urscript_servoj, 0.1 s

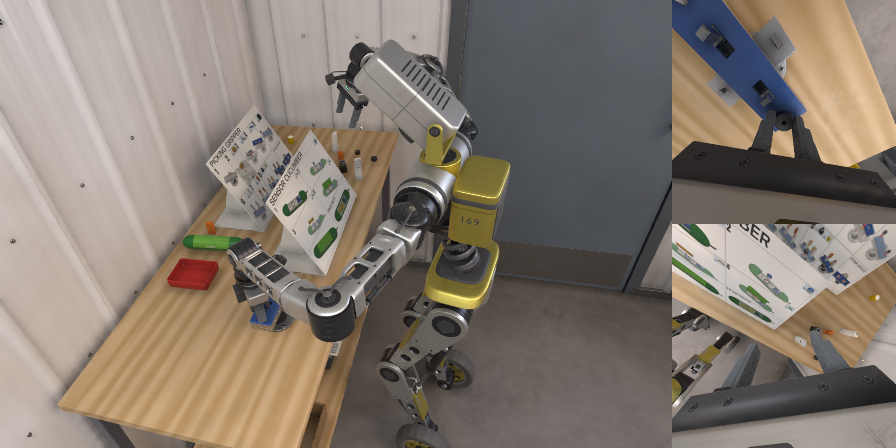R joints 115 55 -78 113 -79 104 4, 406 -220 1183, 31 1 -95, 80 -54 26, 70. L joints 102 85 -106 109 -90 85 74, 368 420 951, 0 0 -100, -76 64 0, 25. Torso joints 425. Base. Camera -213 1019 1883, 38 -67 -63, -90 -43 -7
servoj([2.0038, 0.9528, -1.3549, 1.9804, -1.3773, 1.8219, 0.0630]) # right
rq_move(92) # right
servoj([1.7784, 1.4791, -1.8552, 1.8947, -1.5786, 1.4887, 1.2841]) # left
rq_move(198) # left
set_torso([0.425])
set_base([0.000, 0.000, 0.0000])

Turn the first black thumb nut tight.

servoj([2.0043, 0.9532, -1.3544, 1.9818, -1.3766, 1.8223, 0.0641]) # right
servoj([1.7507, 1.4828, -1.8257, 1.8973, -1.5801, 1.4916, 0.8126]) # left
rq_move(255) # left
set_base([0.000, 0.000, 0.0001])
